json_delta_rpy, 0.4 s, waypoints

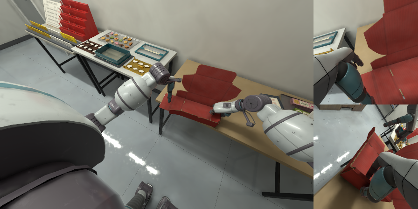R 679 -99 47, 30 -7 -95, -15 98 -12, 9, tips 22 40 152, 23 83 154, 9 56 78. L 637 231 105, -6 -23 -97, -95 -28 12, 85, tips 21 14 152, 21 -129 153, 9 -54 93. Base. Camera 130 38 721, 49 30 -82, 52 -85 0

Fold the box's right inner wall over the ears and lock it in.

{"right": {"position": {"x": 1.1, "y": -1.6, "z": -11.8}, "rotation": {"roll": -0.5, "pitch": 0.3, "yaw": 0.0}, "grip": 0.00, "thumb": {"thumb_x": 2.7, "thumb_y": 28.0, "thumb_z": -10.8}, "index": {"index_x": 4.1, "index_y": -25.4, "index_z": -7.9}, "middle": {"middle_x": 0.0, "middle_y": -0.9, "middle_z": 0.8}}, "left": {"position": {"x": 0.7, "y": -0.4, "z": -0.6}, "rotation": {"roll": 0.3, "pitch": 0.1, "yaw": -0.4}, "grip": 1.00, "thumb": {"thumb_x": 0.2, "thumb_y": 28.2, "thumb_z": -18.5}, "index": {"index_x": 8.3, "index_y": -29.8, "index_z": -21.6}, "middle": {"middle_x": -3.5, "middle_y": -90.1, "middle_z": 44.2}}, "base": {"forward": 0.2, "left": -0.2, "turn_left": 0.0}}
